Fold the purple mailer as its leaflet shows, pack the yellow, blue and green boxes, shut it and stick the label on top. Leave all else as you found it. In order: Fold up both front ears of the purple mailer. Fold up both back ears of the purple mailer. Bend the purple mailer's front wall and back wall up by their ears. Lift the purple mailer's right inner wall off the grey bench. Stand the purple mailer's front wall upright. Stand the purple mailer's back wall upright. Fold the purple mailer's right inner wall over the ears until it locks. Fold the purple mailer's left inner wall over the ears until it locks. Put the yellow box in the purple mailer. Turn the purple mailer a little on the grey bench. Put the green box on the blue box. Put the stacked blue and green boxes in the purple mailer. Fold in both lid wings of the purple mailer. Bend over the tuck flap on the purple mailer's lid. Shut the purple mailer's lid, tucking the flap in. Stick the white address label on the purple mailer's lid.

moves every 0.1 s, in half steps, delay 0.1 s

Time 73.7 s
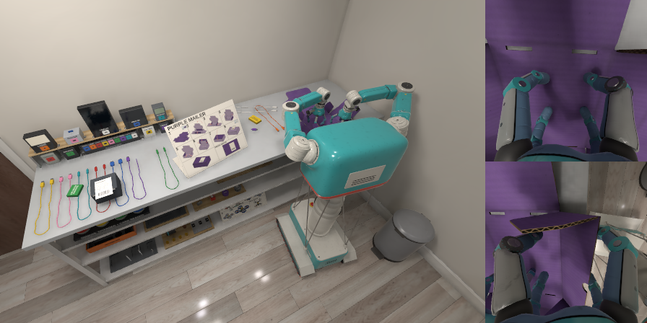C546 R656726557495599512463509407095t500447623i556500623m500556623r448500623e731668558 L622733572500600501405500531070t500542623i541500623m500459623r458500624e566682526

R482494545488500495500i495500500m500495500 Li515500501
R485506541487500496500i495500501
R488520533488500495500i495500501m500495501
R491530522491500496500i495500501m500495501
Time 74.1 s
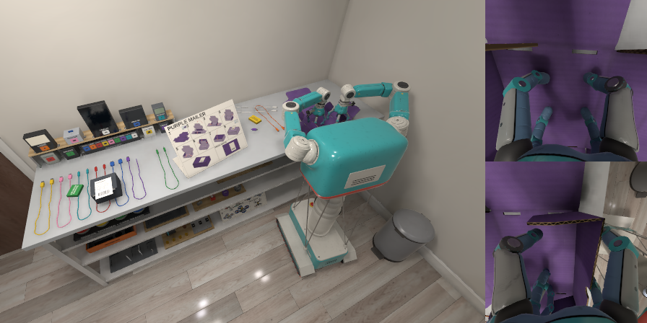C546 R653725565499600503464502407094t500448623i555500622m500555622r448500623e726669560 L622734572500600500405500531070t500542623i541500623m500459623r456500623e566682526

R496536513491500496500m500494501 Lr492500501
R497538508i494500501 Li516500501m500499500r493500501
R498534505497502499500m500494501 Lr494500501
R500530504
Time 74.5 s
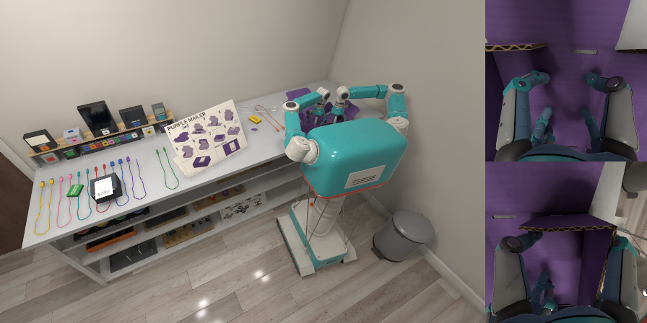C546 R652732568502600496464497407093t500447623i554500623m500553623r448500623e723674562 L622734572500600500405500531070t500542623i541500623m500459623r455500623e566682526

R499532507i495500501m500495501 Li516500500r495500501
R498528510 Li516500500r496500500
Lr498500500
Rr499500500 Lr499500500
